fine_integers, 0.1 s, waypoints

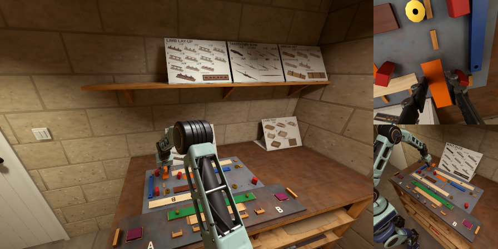R 682 107 63, 34 2 -94, -6 100 0, 37. Base. Camera 10 114 691, 90 -21 -39, -23 -97 0
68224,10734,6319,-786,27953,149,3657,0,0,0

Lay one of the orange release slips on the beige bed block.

67808,10444,8855,-941,28081,93,2583,-47,28,-2
